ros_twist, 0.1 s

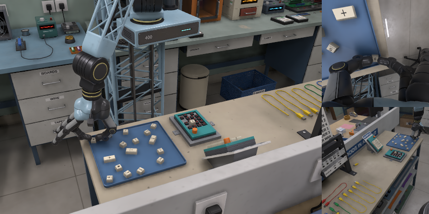R 496 -459 15, -4 -8 -100, -45 -89 8, 10, tips 0 -19 158, 30 121 160, 0 15 160, -30 123 159. Camera 1317 -691 686, -71 44 -55, 52 86 1

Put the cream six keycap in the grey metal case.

twist: {linear: {x: 0.001, y: 0.010, z: 0.035}, angular: {x: 0.00, y: 0.00, z: 0.00}}
gripper: {position: 0.008}
thumb: {thumb_x: 0.000, thumb_y: 0.000, thumb_z: 0.000}
index: {index_x: 0.000, index_y: -0.010, index_z: 0.008}
middle: {middle_x: 0.000, middle_y: 0.000, middle_z: 0.000}
ring: {ring_x: 0.000, ring_y: -0.007, ring_z: 0.011}
